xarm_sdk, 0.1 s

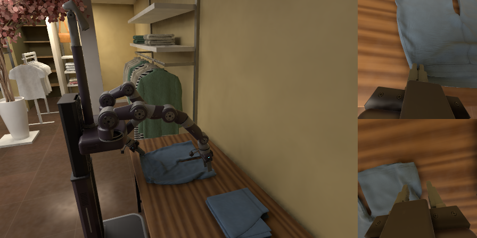R 628 -242 86, 20 -1 -98, -1 -100 1, 47. L 268 167 37, 67 -6 -74, -10 -100 0, 5. Base. Camera 84 -1291 877, 29 89 -36, 95 -32 -1
right.set_servo_cartesian([627.6, -241.8, 85.7, 179.7, -11.3, -0.5])
right.set_gripper_position(426)
left.set_servo_cartesian([267.6, 166.8, 36.9, -179.9, -42.5, -5.6])
left.set_gripper_position(49)
base.move(0.0, 0.0, 0.0)

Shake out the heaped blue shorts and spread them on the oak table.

right.set_servo_cartesian([629.4, -241.8, 58.8, 179.7, -12.0, -0.5])
left.set_servo_cartesian([267.5, 167.0, 36.8, -179.9, -42.4, -5.5])
left.set_gripper_position(0)
base.move(-0.1, 0.1, 0.0)
